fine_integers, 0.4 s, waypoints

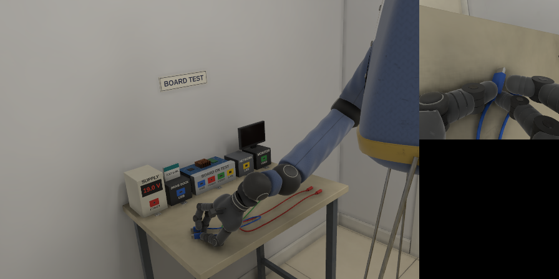R 628 16 16, 67 15 -73, 71 -40 58, 1, tips 0 -1 172, 15 27 160, -15 18 181. Base. Camera 53 648 585, 60 -74 -29, -79 -60 -10
62761,1564,1631,22093,15256,9896,129,0,-124,17172,1517,2724,16008,-1517,1787,18079,0,0,0

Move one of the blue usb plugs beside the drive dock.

63108,1329,3443,22668,14951,10058,0,0,187,16880,1517,2751,16020,-1517,-4,17404,2,22,1
